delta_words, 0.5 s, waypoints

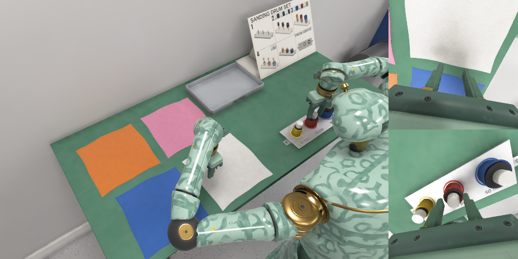R 501 880 837, 0 100 0, 94 0 35, 41. L 44 876 561, 1 100 0, 58 0 -82, 42. Base. Camera 958, 0 76 65, 100 0 0

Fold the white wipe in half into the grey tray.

R left 4 up 29 near 2 tipaway 0 L right 1 down 3 away 1 B500500500
